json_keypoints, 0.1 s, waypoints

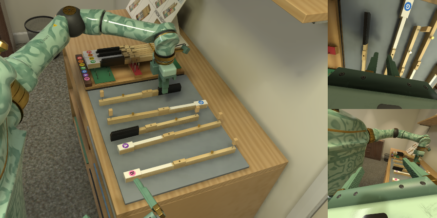R 396 -62 241, -41 91 -7, 83 41 38, 110. L 570 460 103, 7 2 -100, 23 -97 0, 24. Base. Camera 399 -382 814, 16 71 -69, 99 -12 10
{"right": {"points": [444.9, -170.7, 249.2, 341.6, -88.0, 215.7, 449.5, -35.2, 265.5]}, "left": {"points": [561.1, 457.6, 222.3, 574.9, 438.3, 102.6, 564.9, 481.2, 102.6]}, "base": [0.0, 0.0, 0.000]}

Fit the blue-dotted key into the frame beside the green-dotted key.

{"right": {"points": [444.7, -170.5, 248.5, 341.4, -87.8, 215.2, 449.2, -35.1, 265.2]}, "left": {"points": [574.6, 424.4, 205.8, 586.5, 403.8, 86.1, 576.6, 446.8, 85.8]}, "base": [0.1, -0.1, 0.001]}
